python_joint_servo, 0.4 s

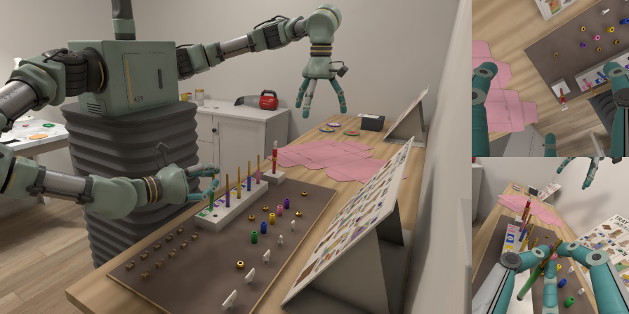R joints 70 61 -113 118 -126 -29 -68, 417 -94 963, 30 95 -8, 95 -31 -5, 13, tips 0 -9 148, 15 9 147, -15 9 147. L joints 110 35 -102 80 -111 113 -84, 564 234 1096, 0 0 -100, 0 -100 0, 142, tips 0 82 147, 71 -41 147, -71 -41 147. Torso joints 385. Base. Camera 846 -640 1274, -51 78 -35, 84 54 0
right.servo_j([1.230, 1.071, -1.968, 2.063, -2.194, -0.507, -1.195])
right.gripper.move(0.013)
right.move_thumb(0.000, -0.009, 0.148)
right.move_index(0.015, 0.009, 0.147)
right.move_middle(-0.015, 0.009, 0.147)
left.servo_j([1.926, 0.616, -1.783, 1.397, -1.939, 1.977, -1.464])
left.gripper.move(0.142)
left.move_thumb(0.000, 0.082, 0.147)
left.move_index(0.071, -0.041, 0.147)
left.move_middle(-0.071, -0.041, 0.147)
torso.move(0.385)
base.move(0.000, 0.000, 0.000)

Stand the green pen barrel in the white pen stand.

right.servo_j([1.207, 1.019, -1.989, 1.968, -2.248, -0.692, -1.126])
right.gripper.move(0.000)
right.move_thumb(0.000, 0.000, 0.143)
right.move_index(0.013, 0.001, 0.145)
right.move_middle(-0.013, 0.001, 0.145)
left.servo_j([1.927, 0.617, -1.782, 1.399, -1.939, 1.978, -1.463])
